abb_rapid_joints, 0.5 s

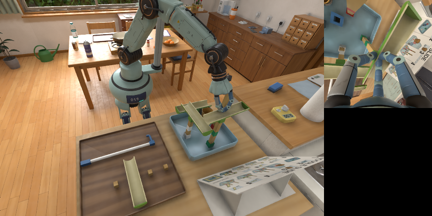R joints -28 23 86 -6 39 34, 562 291 271, 38 19 -91, 93 -10 37, 0, tips 0 -10 146, 6 4 146, -4 5 146. Torso joints 283. Base. Camera 938 -187 773, -65 29 -70, 37 93 5
MoveAbsJ [-27.9,23.4,85.8,-5.7,39.3,33.9], vmax, fine, tool0;
g_MoveTo 0.1;
Set_thumb [0.0,-10.3,146.0];
Set_index [6.0,4.1,145.8];
Set_middle [-4.4,5.0,145.6];
Set_torso [283.2];
Set_base [0.0,0.0,0.0];

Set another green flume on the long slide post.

MoveAbsJ [-29.1,24.4,84.3,-8.0,40.5,36.3], vmax, fine, tool0;
g_MoveTo 0.0;
Set_thumb [0.0,-11.4,146.1];
Set_index [7.1,4.1,145.8];
Set_middle [-5.4,5.0,145.6];
Set_base [0.1,0.0,0.0];
